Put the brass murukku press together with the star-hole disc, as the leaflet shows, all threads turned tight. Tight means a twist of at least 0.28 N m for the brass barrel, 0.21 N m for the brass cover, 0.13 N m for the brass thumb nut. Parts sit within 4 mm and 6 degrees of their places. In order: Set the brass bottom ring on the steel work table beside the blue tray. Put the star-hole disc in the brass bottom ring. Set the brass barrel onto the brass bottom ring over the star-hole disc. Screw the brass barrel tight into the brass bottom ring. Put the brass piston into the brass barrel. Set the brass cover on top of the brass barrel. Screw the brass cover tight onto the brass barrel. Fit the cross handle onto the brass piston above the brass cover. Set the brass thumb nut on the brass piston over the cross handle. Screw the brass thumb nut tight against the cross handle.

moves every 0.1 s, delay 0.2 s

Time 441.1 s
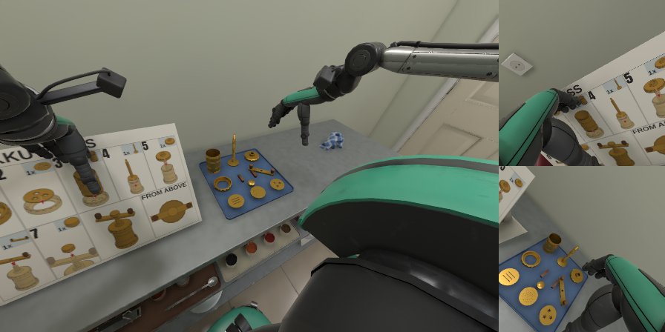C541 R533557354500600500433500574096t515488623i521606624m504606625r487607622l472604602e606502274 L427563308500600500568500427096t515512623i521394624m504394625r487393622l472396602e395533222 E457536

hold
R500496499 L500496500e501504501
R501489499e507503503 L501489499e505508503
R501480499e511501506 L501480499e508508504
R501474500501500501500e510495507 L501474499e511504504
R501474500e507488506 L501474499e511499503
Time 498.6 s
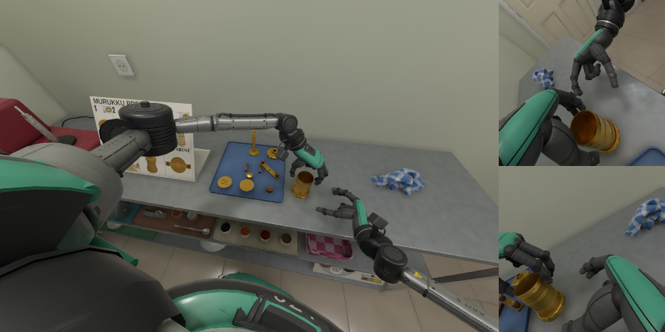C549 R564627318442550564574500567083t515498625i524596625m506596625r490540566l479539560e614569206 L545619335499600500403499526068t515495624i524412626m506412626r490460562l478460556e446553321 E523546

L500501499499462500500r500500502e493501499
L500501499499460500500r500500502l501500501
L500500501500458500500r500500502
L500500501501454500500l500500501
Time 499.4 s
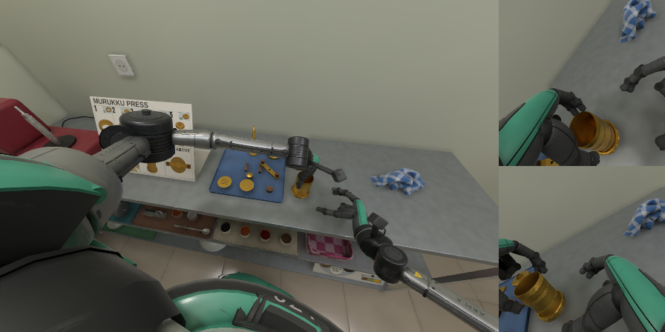C549 R564627318442550564574500567083t515498625i524596625m506596625r490540566l479539560e614569206 L545619335501600499445500416068t515495624i524412626m506412626r490460566l478460559e444556320 E523546

L500501499500441502500e553515485
L500501498500445502500
L499500497499452502500
L499500498499467501500
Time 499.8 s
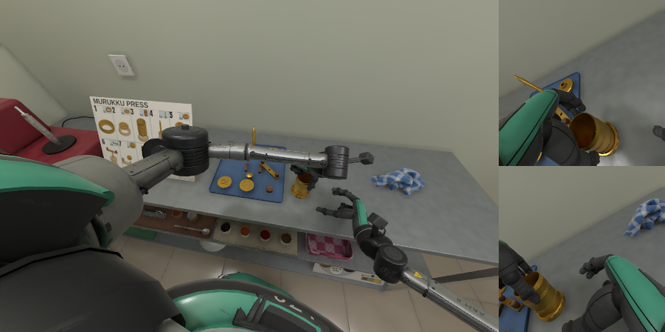C549 R564627318442550564574500567083t515498625i524596625m506596625r490540566l479539560e614569206 L545619336501600500526500403068t515495624i524412626m506412626r490460566l479461560e463563316 E523546

L499501498500485501500i499500500
hold
hold
Lt500499500m501501500
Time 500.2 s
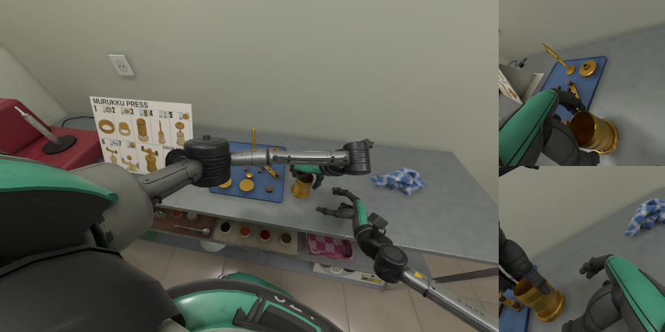C549 R564627318442550564574500567083t515498625i524596625m506596625r490540566l479539560e614569206 L545619335500600500560500420068t515495624i524412626m506412626r490460566l479461560e475566310 E523546

Lt500493500i500506500m501506500
Lt500487500i500511500m500512500
Lt500488500i500511500m500512500
Lt500489500i500512500m500512500
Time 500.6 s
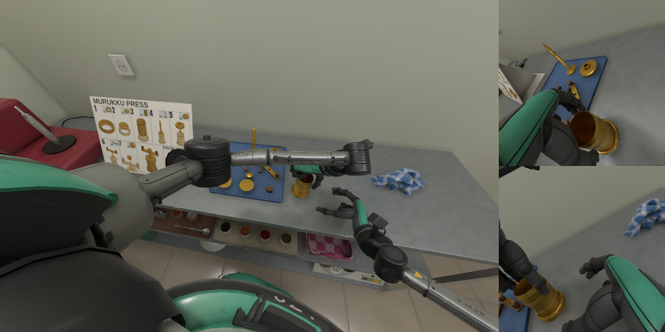C549 R564627318442550564574500567083t515498625i524596625m506596625r490540566l479539560e614569206 L545619335500600500560500420060t515491624i523415626m507416626r490460566l479461560e475566310 E523546

Lt501493500i500503500m500504499
L500500500t502478497i499508499m500509497r500500498l501499498
L500500500t503464491i498514497m499514494r500500497
Lt503463490i498516497m499516495l501500497
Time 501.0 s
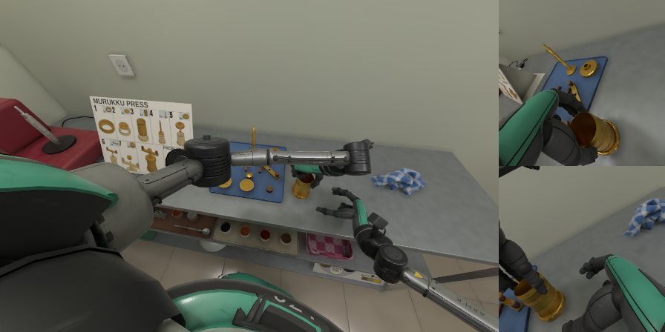C549 R564627318442550564574500567083t515498625i524596625m506596625r490540566l479539560e614569206 L545619335500600500560500420052t515488625i524421626m506421626r490460566l479461560e475566310 E523546

L499501501t503462489i498519496m499519494r500500497l500500498
L499504500r500500497l500500498
L499506500500509500500r500500497l500500498
L500508501500522500500r500500497l500499498e482496509
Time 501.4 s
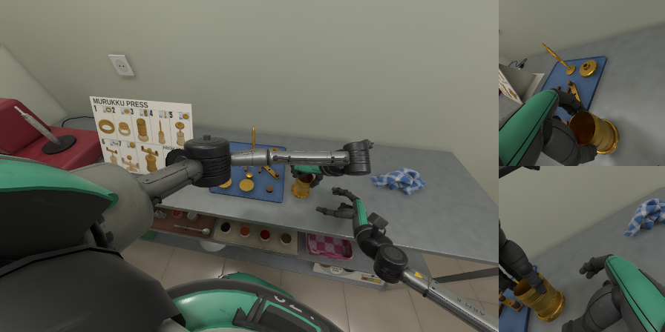C549 R564627318442550564574500567083t515498625i524596625m506596625r490540566l479539560e614569206 L545619335500600500560500420049t515485624i523421626m505422625r490460562l479461556e475566310 E523546

L500509501500537500500e469493514
L499510502500550500500r500499497l500499498e458490517
L499510501499557501500e451488516
L499510501499559501500e451487513
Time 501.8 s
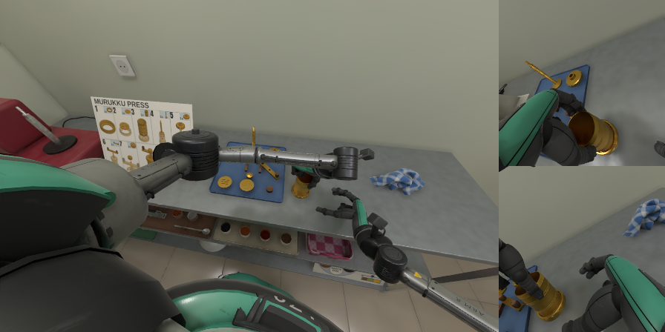C549 R564627318442550565574500567083t515498625i524596625m506596625r490540566l479539560e614570207 L545620336501600501526501404049t514486624i523422625m505422625r491460559l479460554e469565314 E523546

L499510501500559501500r499499499l500499498e453486509
L499510501500559500500e459484506
L499510501500555500500e469483504
L499510501499549500500r500498499e481482504
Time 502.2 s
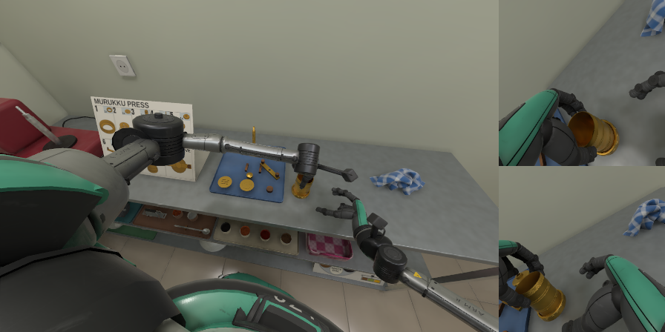C549 R564627318442550565574500567083t515498625i524596625m506596625r490540566l479539560e614570207 L546620336500600501446500416049t514487624i523423625m505423624r490459557l478459552e450558320 E523546

L499510501499545500500e493480505
L499510501500541500500e500484504
L499510502500537500500
L499510502500536500500
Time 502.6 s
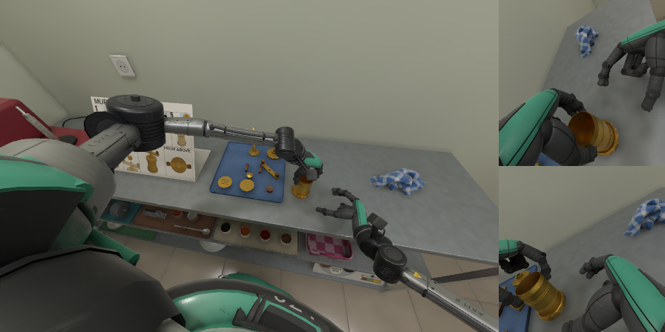C549 R564628318442550565574500567083t515498625i524596625m506596625r490540566l479539560e614570207 L545621335500600500404500470049t515487624i523423625m505423624r490457556l478458551e442549323 E523546

L499510502499537500500
L500510501499540500500e517528494
L499511501499542500500e525530492
L499511501500548500500e539521492
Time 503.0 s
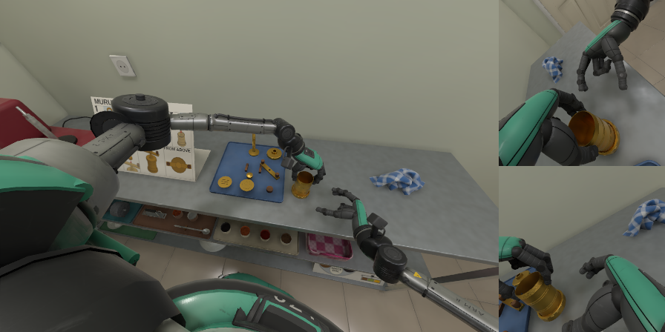C549 R564627318442550565574500567083t515498625i524596625m506596625r490540566l479539560e614570207 L545621336500600500402500522049t517487624i524422625m505423624r490457556l478458551e444549323 E523546

L499512500500554500500e554509491
L499512499500552500500e561502490
L499512499500546500500
L499511499500530501500
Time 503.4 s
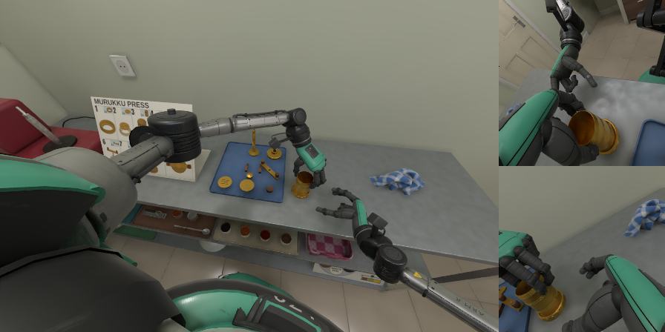C549 R564627318442550565574500567083t515498625i524596625m506596625r490540566l479539560e614570207 L545621336501600501440500580049t518486624i523422625m505423624r490457556l478458551e459556320 E523546

L498511499500513501500
L498511500500504501500
hold
hold
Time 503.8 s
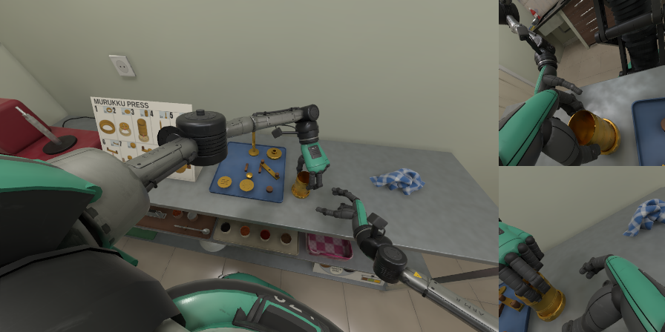C549 R564627318442550565574500567083t515498625i524596625m506596625r490540566l479539560e614570207 L545621336501600500470500595049t520486624i523422625m504424624r490457556l478458551e474555316 E523546

Rt500501500i500498500m500498500 L498510500t498467492i499516497m501514497
Rt500502500 L498508500t499486498i500507499m501506499
Rt500514501i500493501m500493500r500500498l500501498 L498507500t500501500i500499500m500500501
Rt500502500i500498500m500497500r500500499l500501500 L498506500i500499500m500499500
Rt500510501i500494501m500494500r500500499l500500499 L498503500t500501500i500498500m500499500
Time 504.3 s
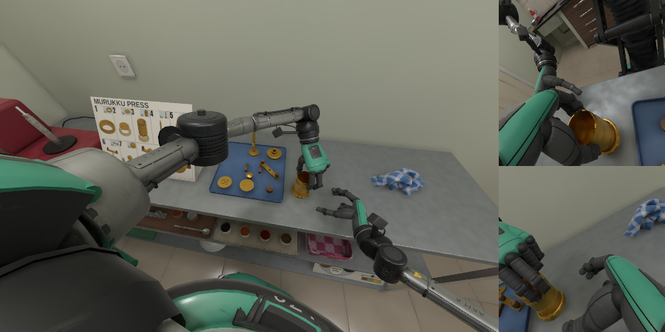C549 R564627318442550565574500567080t515500625i524594625m506595625r490540566l479539560e614570207 L546621336501600500470500595050t521487624i523421625m504424624r490457556l478458551e475555316 E523546

Rt500495499i500501499m500501500r500500501l500500501 L499497500t500501500i500498500m500499499
L499486500t500504500i500496500m500496500
L498474501500499500500t497509500i500491500m501489500r500500503l500501501
L491463506500494500500t496507500i500493500m502489501r500502506l501502505
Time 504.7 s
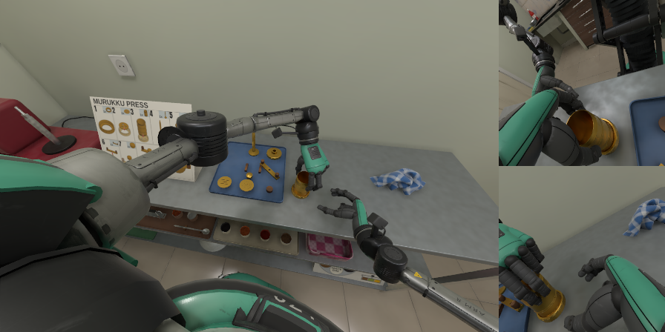C549 R564627318442550564574500567070t515505625i524590626m506590625r490540566l479539559e614569206 L545622335500600500471500596055t521489624i523419625m504421624r490457556l478458551e475555316 E523546

R498500501 L481459513500488500500t496503500m502494501r500504505l500502504e464483515
R492501508e495509505 L468468521499477500500t497500500r500502505l501502504e447487514
R485502516e489517510 L459481528499468500500t498499500r500499503l501502503e436493510
R480504520e485523513 L454490533499464500500r500499503e435497503
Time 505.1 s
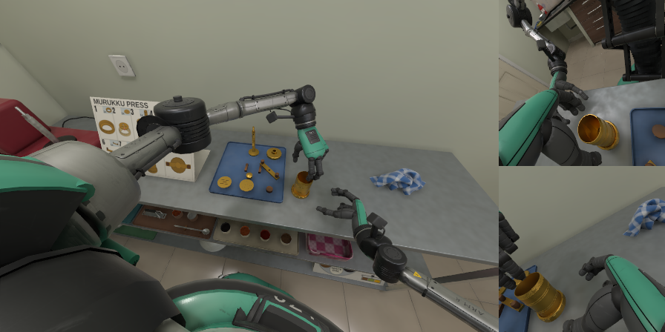C549 R563628318442550564574500567076t515501624i524592625m506592625r490540566l479539560e613570207 L540607339500600501459499591071t517496624i523411625m506410625r490460561l478460555e465550320 E523546

R479503522e481525513 L455492535499464500500r500500502l500500502e441497498
R479503522e478526513 L459493538499463500500e450496494
R480503522e477524513 L463494541500463500500r500501501e460494493
R481503521e480519515 L468494545500464500500l500499501e470493494
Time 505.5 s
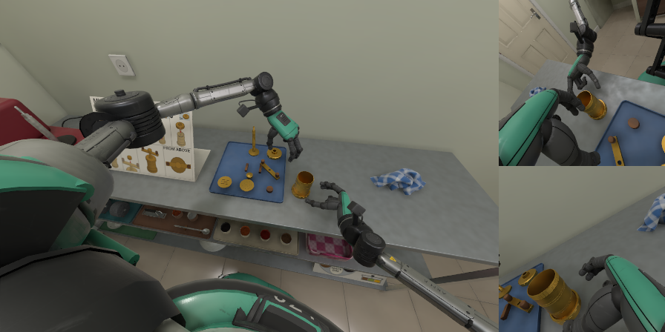C549 R555629327442550564574500567076t515501624i524592625m506592625r490540566l479539560e608578211 L521602353500600500419500559070t515496624i523411625m506411625r490459565l479462558e440547322 E523546

R483503518e485513516 L471493548500465500500r500500501
R490501511 L475493549500465500500
L478493549500466500500
R500500500 L482494541500471500500
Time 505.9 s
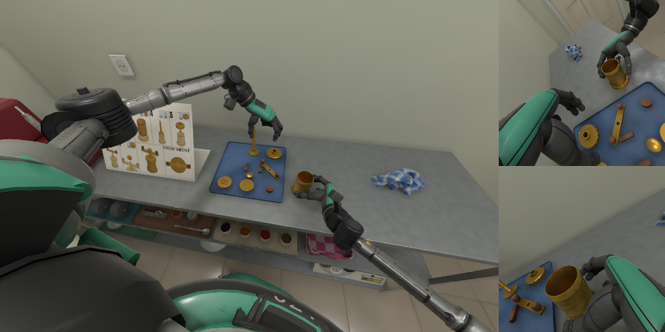C549 R548630335442550564574500567076t515501624i524592625m506592625r490540566l479539560e600586217 L508599372500600500400500510070t515496624i523411625m506411625r490460566l478461559e426544320 E523546

L487496531501478500500
L493498517501488500500
hold
hold
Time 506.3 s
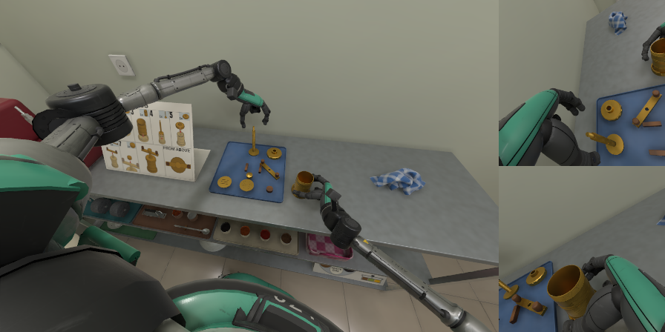C549 R547630336442550564574500567076t515501624i524592625m506592625r490540566l479539560e599587219 L501597388500600500404500472070t515496624i523411625m506411625r490460566l478461559e424543320 E523546

hold
hold
Rt500503500i500496500m500497500 L499510501t500496500i501504500m500503500
R499501500t500508500i500490500m500492500 L499520502t500491500i501510500m500508500
R500500500t500512500i500486500m500488500 L499526502t500487500i500513500m500512500
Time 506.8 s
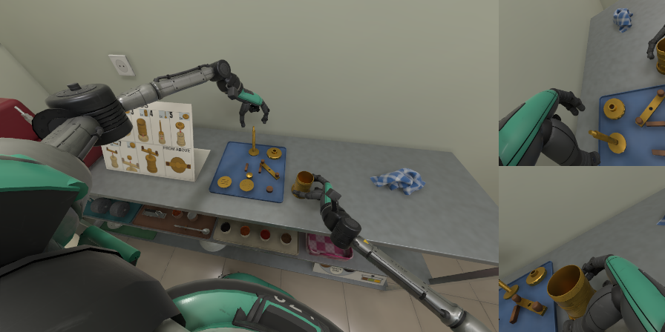C549 R547630336442550564574500567076t515501624i524592625m506592625r490540566l479539560e599587218 L501597388500600500404500471070t515496624i523411625m506411625r490460566l478461559e424542320 E523546

Rt500512500i500487500m500488500 L500524502t500488500i500513500m500512500
Rt500505500i500488500m500488500 L500518500t500489500i500511500m500512500
Rt500499500i500500501m500495500 L500512500t500492500i500504500m500505500
Rt501514499i499495500m500496499r500500499l500500499 L500506500t499498500i500503500m500505500
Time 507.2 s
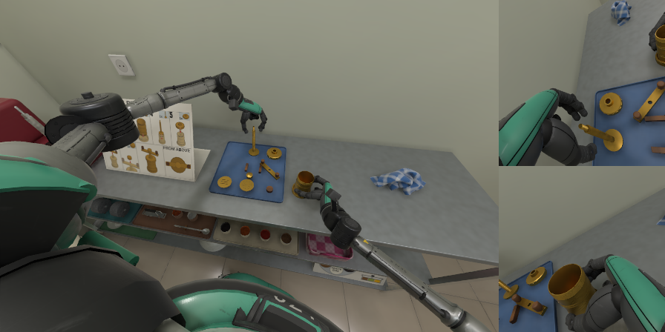C549 R547630335442550564574500567054t515511624i524578625m506580626r490540566l479539560e599587218 L501608389500600500404500471042t516482624i524426625m506424625r490460566l478461559e426546319 E523546

Rt502530495i499490498m500492497r500500497l500500497 Lt499498500
Rt503539491i498484496m500486495l501500497 Lt500494499i499504500m500505499r500500499
Rt503536491m500484495r500500497 Lt500499500i500501500m500501500r500501500
Rt504537490i498479495m500480494r500500497l501501498 Lt501493499i500503500m500503499r500500499
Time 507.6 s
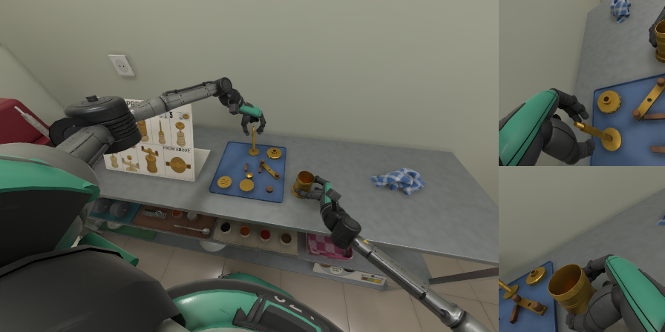C549 R547630336442550564574500567051t514512624i524577626m506579625r490540564l478539558e599587218 L501610389500600500404500471032t515477624i524431625m506430625r490460566l478461559e427548319 E523546

Rl501500498 Lt500500501m500502500r500500501
Rr500500497l500500498 Lt500497500i500504500m500504500
Rl500500498 Lt500497501i500504501m500504501
Rr500501497l500500498 Lt500496500i500504500m500504500
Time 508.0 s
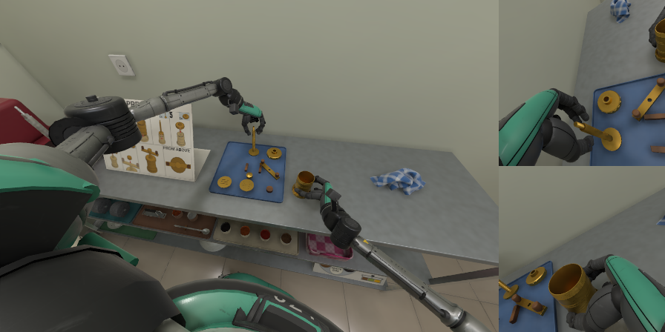C549 R547630336442550564574500567050t515513624i524577625m507579625r490540561l479540555e599587218 L501610389500600500404500471024t515472624i524434625m506434625r490460566l478461559e427548319 E523546

Lt500496500i500505500m500505500
Rr500501498l500501498 Lt500495500i500506500m500505500
Li500505500m500504500
Lt500495500i500506500m500505500
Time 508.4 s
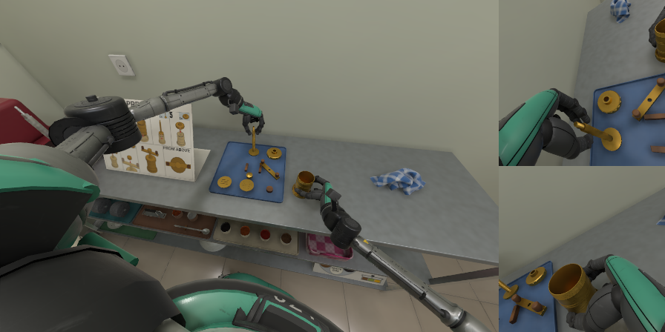C549 R547630336442550564574500567050t515513624i524577625m507579625r490541558l479540553e599587218 L501610389500600500404500471014t515468624i524439625m506439625r490460566l478461559e427548319 E523546

Rr500501499l500501499 Lt499500500i500501500m500505500
Lm500505500
Lt500500499m500505500
Rr499501499 Lt501493498i499506498m500501499r500500499
